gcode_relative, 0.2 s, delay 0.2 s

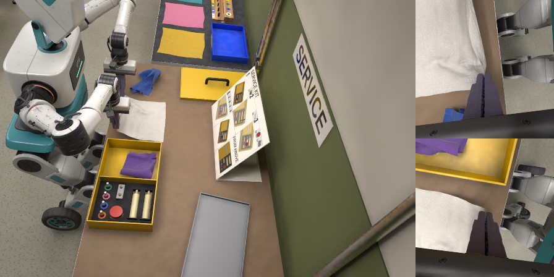R 292 -128 70, 1 13 -99, -100 2 0, 2. L 290 60 69, -1 -14 -99, -100 1 1, 2. Base. Camera 505 -1041 1131, 12 63 -77, 99 -3 13

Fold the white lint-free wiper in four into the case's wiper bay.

T1 G91 G1 X-2.7 Y0.8 Z14.2 A0.0 B0.0 C0.0 S0.0
T2 G91 G1 X-0.8 Y0.9 Z15.0 A0.0 B0.0 C0.0 S0.0
